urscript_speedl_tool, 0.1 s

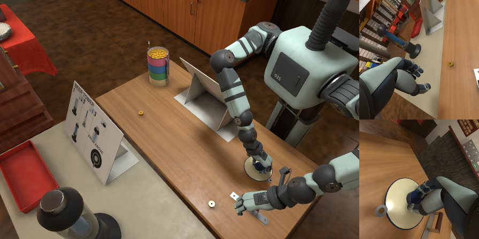R 367 898 482, 0 100 0, 86 0 -52, 29, tips 12 16 104, 18 58 106, 4 57 105, -10 51 102. L 238 765 263, -2 100 0, 100 2 -3, 31, tips 13 -18 104, 18 -61 105, 3 -60 105, -11 -61 102. Base. Camera 979, 2 77 63, 100 -2 0

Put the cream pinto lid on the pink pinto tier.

speedl(in_tool([-0.022, -0.152, -0.165, -0.01, -0.01, 0.65]), a=5) # right
rq_move(211) # right
set_thumb([0.000, 0.000, 0.000]) # right
set_index([0.000, 0.000, 0.000]) # right
set_middle([0.000, 0.000, 0.000]) # right
set_ring([0.000, 0.000, 0.000]) # right
speedl(in_tool([0.000, 0.000, 0.000, 0.00, 0.00, 0.00]), a=5) # left
rq_move(158) # left
set_thumb([0.000, 0.000, 0.000]) # left
set_index([0.000, 0.000, 0.000]) # left
set_middle([0.000, 0.000, 0.000]) # left
set_ring([0.000, 0.000, 0.000]) # left
set_base([0.000, 0.000, 0.00])
